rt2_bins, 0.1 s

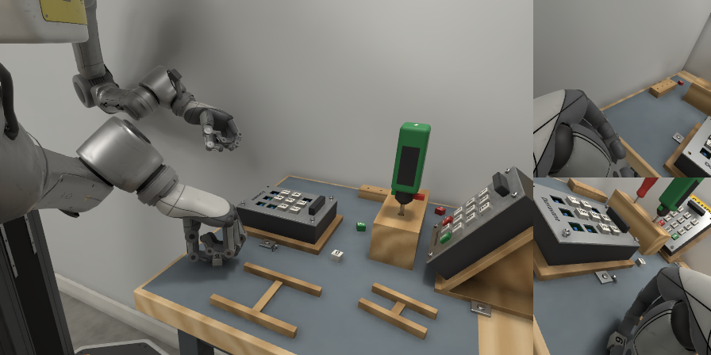R 361 -237 890, 9 -1 -100, 99 -10 9, 4, tips 17 36 122, 18 65 124, 7 47 80, -11 43 72. L 395 81 980, 21 -69 -69, -92 -38 9, 3, tips 17 -36 122, 18 -65 124, 7 -47 81, -11 -44 71. Base. Camera 361 -742 1230, 15 92 -36, 99 -16 1

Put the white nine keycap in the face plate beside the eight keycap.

0 128 128 128 128 128 128 253 128 130 127 128 126 127 128 128 128 128 128 127 128 128 128 128 128 128 246 128 128 128 128 128 128 128 128 128 128 128 128 128 128 128
